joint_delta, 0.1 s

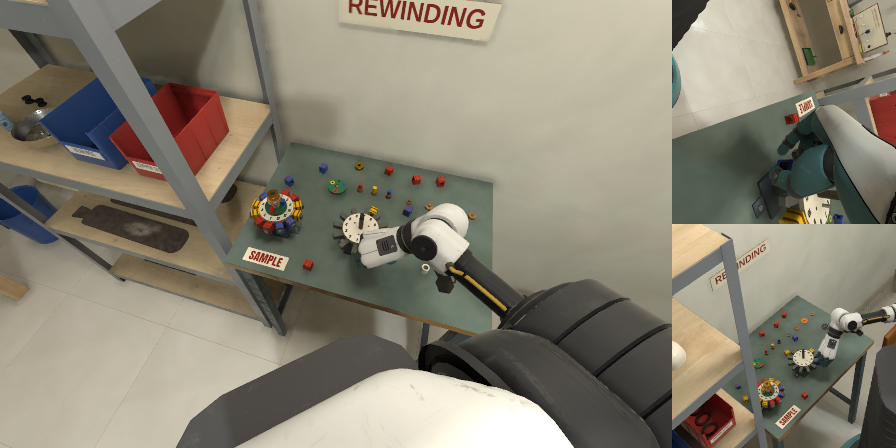R joints -21 37 127 58 -64 -68, 327 -249 881, 34 -7 -94, 19 98 0, 7, tips 15 31 124, 16 62 125, 6 44 74, -10 40 66, -21 39 59. Torso joints 437. Base. Head -25 55. Camera 55 -35 1529, 52 -24 -82, -42 -91 0

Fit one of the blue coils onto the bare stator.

R500501500501500500493t500504499i501495498m500500499r500501499l500500499 B500500500 E500500
